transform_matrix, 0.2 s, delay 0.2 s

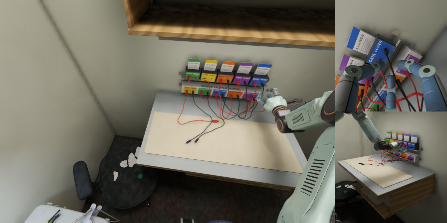R 695 -249 1021, 98 -2 -21, -21 0 -98, 27, tips 0 -21 147, 19 11 147, -19 11 147. Base. Head 8 50. Camera 47 221 1555, 64 9 -77, 14 -99 0
matrix: -0.024 -0.211 0.977 0.695 -1.000 -0.001 -0.024 -0.249 0.006 -0.978 -0.211 1.021; gripper: 0.027; thumb: 0.000 -0.021 0.147; index: 0.019 0.011 0.147; middle: -0.019 0.011 0.147
base: 0.000 0.000 0.000
head: 0.141 0.871

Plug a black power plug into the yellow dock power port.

matrix: -0.019 -0.405 0.914 0.642 -1.000 0.002 -0.020 -0.249 0.006 -0.914 -0.405 1.021; index: 0.019 0.010 0.147
